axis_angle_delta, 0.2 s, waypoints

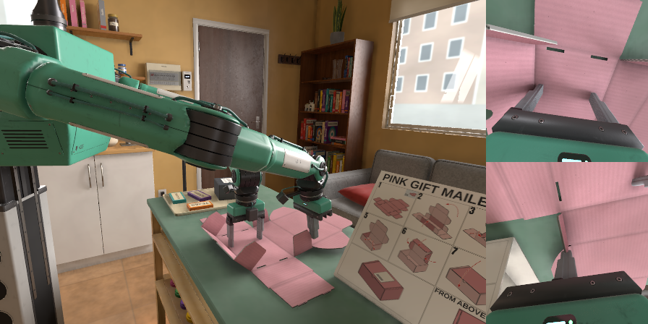R 752 -43 59, 16 8 -98, -43 90 0, 0. L 555 22 15, 0 0 -100, 90 43 0, 94. Base. Camera 475 -792 436, 8 98 -21, 100 -8 1

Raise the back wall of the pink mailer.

right position: -1.1 -0.5 0.6; rotation: -0.38 0.92 0.02 0.1
left position: 0.0 0.2 -1.3; rotation: -0.10 -0.10 0.99 0.4; gripper: 9.4
base: 0.0 0.0 0.0
